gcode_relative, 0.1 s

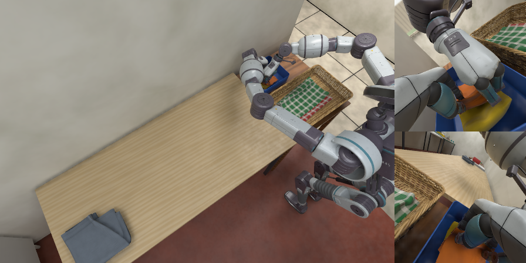R 800 -46 17, 0 0 -100, 0 100 0, 0, tips 21 47 154, 28 67 155, 9 66 156. L 892 -50 23, 1 0 -100, 1 100 0, 0, tips 22 -46 154, 28 -66 155, 3 -61 154. Base. Camera 144 966 1500, 37 -22 -90, -57 -82 -4

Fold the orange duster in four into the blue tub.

T1 G91 G1 X0.1 Y1.1 Z-0.6
T2 G91 G1 X0.2 Y0.9 Z-1.0
